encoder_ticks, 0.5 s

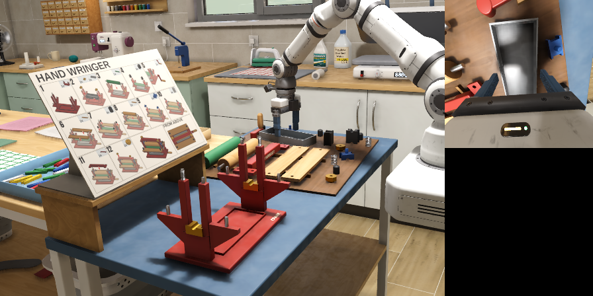R joints 22 49 82 0 49 -10, 645 -231 50, -1 0 -100, -20 -98 0, 91. Torso joints 544. Base. Camera -148 1259 528, 56 -77 -30, -82 -57 -6
2293,2604,2985,2045,2606,1933,91,544,0,0,2048

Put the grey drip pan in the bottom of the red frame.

2293,2619,2986,2047,2586,1933,91,544,0,0,2048
